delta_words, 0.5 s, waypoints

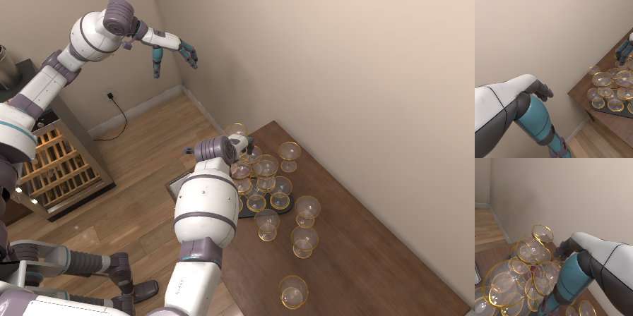R -95 870 593, 1 100 0, 45 0 89, 110, tips 21 -7 153, 30 123 155, 6 123 154. L -306 717 926, 0 100 0, -96 0 -29, 119, tips 21 13 152, 30 -130 154, 6 -130 154. Camera 1123, -9 81 58, 99 11 0

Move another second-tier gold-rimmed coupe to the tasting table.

R right 1 down 28 open 1t500500500i500500500m500500500 L right 0
